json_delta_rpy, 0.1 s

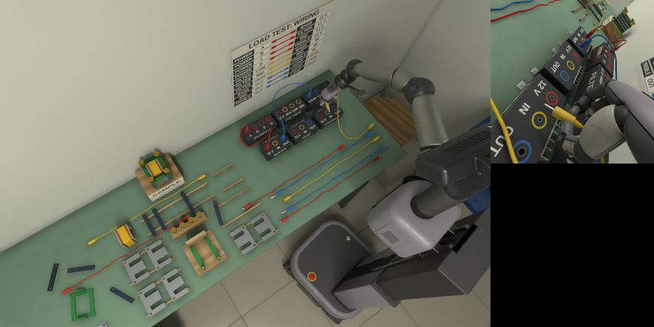R 549 -287 72, -1 0 -100, 29 96 0, 1, tips 14 29 89, 15 47 91, 5 37 53, -8 36 48. Base. Camera 193 534 1329, 28 -28 -92, -68 -73 1

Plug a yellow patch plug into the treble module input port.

{"arm": {"position": {"x": -0.7, "y": 0.1, "z": 2.2}, "rotation": {"roll": -1.7, "pitch": -3.2, "yaw": -0.9}, "grip": 0.00}}
